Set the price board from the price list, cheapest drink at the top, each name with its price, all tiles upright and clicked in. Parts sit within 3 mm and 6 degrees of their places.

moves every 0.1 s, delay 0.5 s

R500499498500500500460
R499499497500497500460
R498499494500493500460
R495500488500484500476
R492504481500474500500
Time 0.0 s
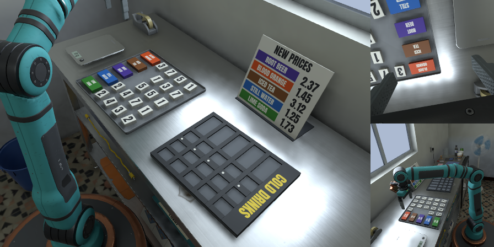C545 R441629524500600500434500575110

R489512474500464500500
R487521469501456500500
R486532466500451500500
R486540465500449501500
R486547465500449501500
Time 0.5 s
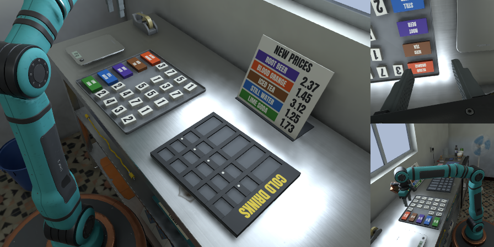C545 R439630521500600500423500563056

R486551465500449501500
R486552466501452500500
R488551469501456500500
R490546475500465500500
R493540482500475500500
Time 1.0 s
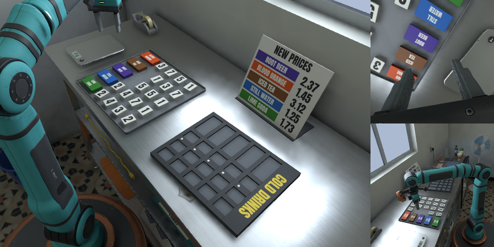C545 R433644508500600500400500496056

R496530490500486500500
R498520495
R499510498
R499504498
hold
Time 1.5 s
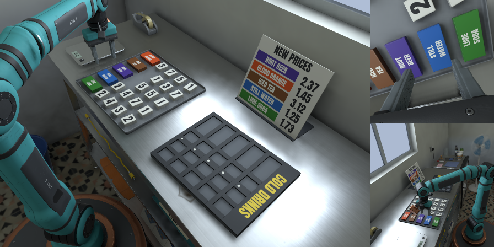C545 R428666496500600500420500439056

hold
hold
hold
hold
R500498498
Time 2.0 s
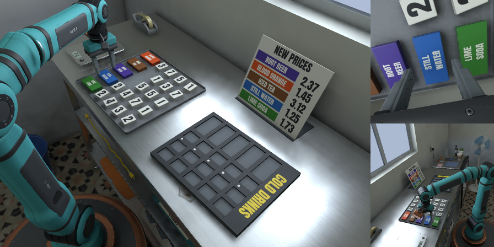C545 R428672495500600500424500435056

R500497498
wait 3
R499508500
R499517500
R499523500
R500522500
R500517499500499500500
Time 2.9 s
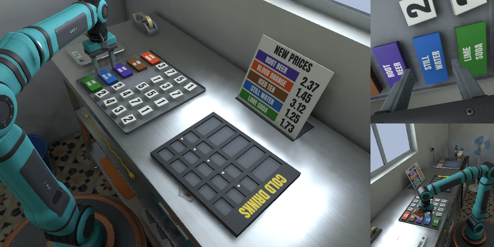C545 R428671494500600500424500435056

R500510499
hold
R500501499
hold
hold
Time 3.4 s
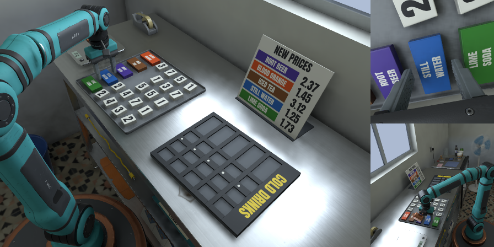C545 R428680495500600500424500435056

hold
R499499499500500500460
R499499499500500500460
R499499499500500500460
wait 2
R500499499500500500460
R500497499500500500490
R500490499500500500490
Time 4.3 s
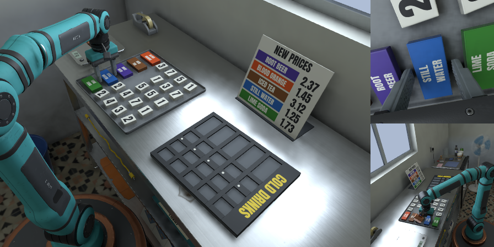C545 R428681495500600500424500435056

R501481498501501500490
R503472496
R507467492500503500500
R519470484500506500500
R532477473500510500500
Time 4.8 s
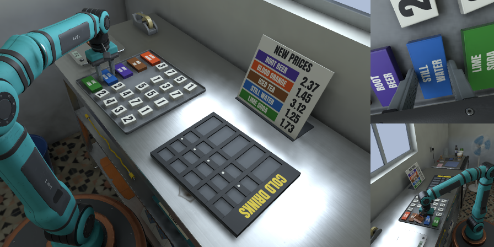C545 R428681495500600499424500435043

R548487461500515500500
R559494451500519500500
R567498445499522499500
R569499443499522499500
R569499443499522499500
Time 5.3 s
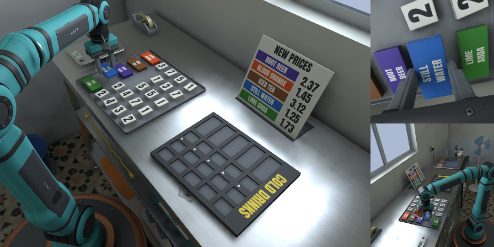C545 R432670492500600500421500439043

R568499444499522499500
R567500444499522499500
R567500445499522498500
R568500444499522498500
R569499443499522499500
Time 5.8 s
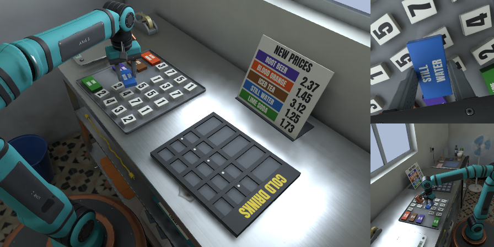C545 R458668470499600500407499464043

R570499442499522499500
R571500442499522499500
R571500442499522499500
R571500442499523499500
R570500442499523499500
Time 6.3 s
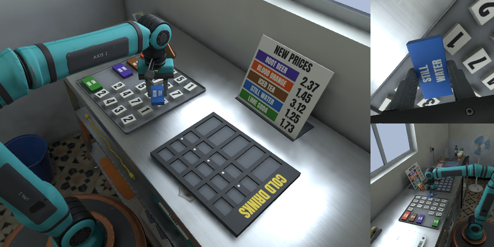C545 R487668446499600501400499497043

R570500442498523499500
R570500442498522499500
R571500442499522499500
R570502443499522499500
R567503445499522499500
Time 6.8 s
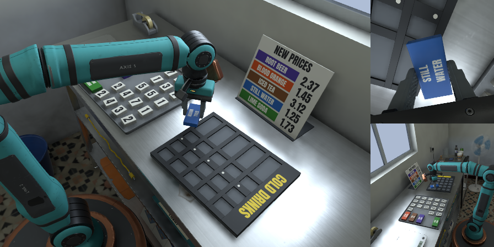C545 R518668422499600501405499530043

R558506453499519500500
R546507462499515500500
R530506475499510499500
R516504486
R506502494
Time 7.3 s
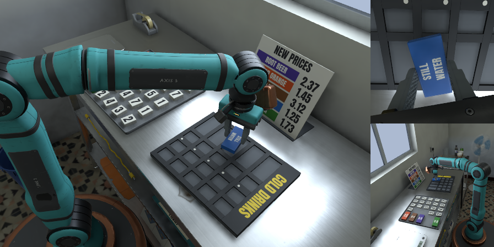C545 R548668397499600501420499561043

hold
hold
hold
hold
hold
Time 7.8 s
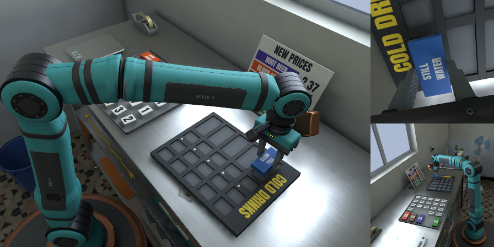C545 R564671383500600500433500574043

R499499501
R498499502
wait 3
R499506500
R499513501
R499516501
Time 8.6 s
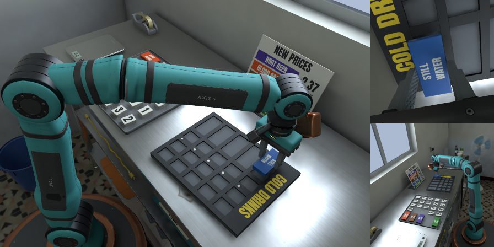C545 R564671384500600500433500574043

R499513501
R499512500
R499514500
R499515500
R499518500
R499519500
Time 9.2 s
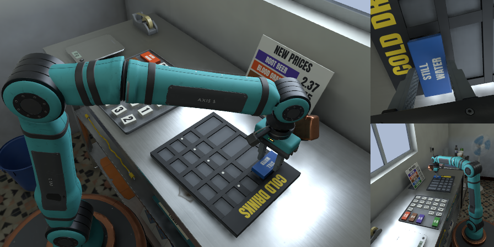C545 R564676384500600500433500574043

R499517500
R498508500
R498499500
R498497500
hold
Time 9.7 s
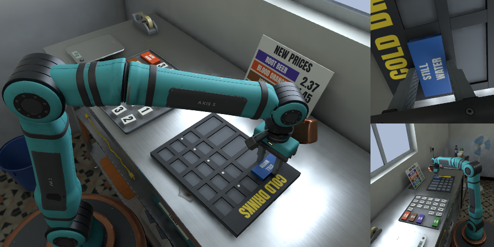C545 R564678384501600500433501574043

hold
hold
R498497500500500501510
R498497500500500501507
hold
hold
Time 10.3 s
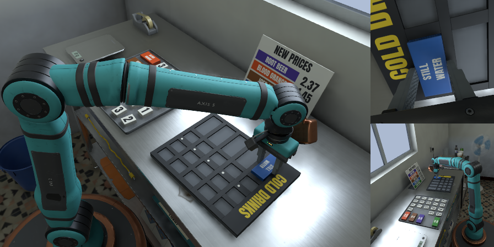C545 R564678384501600500433501574043

R499495500
R499489500
R498483502500499500500
R496478505500497500500
R491477514500493500500
R483481527500487500500
